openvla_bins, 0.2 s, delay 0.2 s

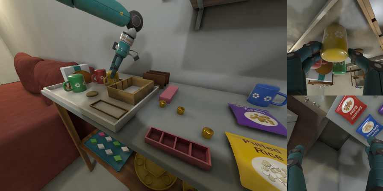R 425 -2 -56, 0 89 46, -12 -46 88, 126, tips 0 -75 146, 12 74 147, -12 74 147. L -149 -107 464, -48 82 32, 23 47 -85, 48, tips 0 32 145, 12 -33 146, -12 -32 147. Base. Head 44 28. Camera 193, 0 -88 -47

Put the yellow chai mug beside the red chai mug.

128 128 128 128 128 128 255 128 128 128 128 128 128 128 128 128 128 128 128 128 128 128 114 128 150 134 128 109 131 128 110 131 128 128 128 128 128
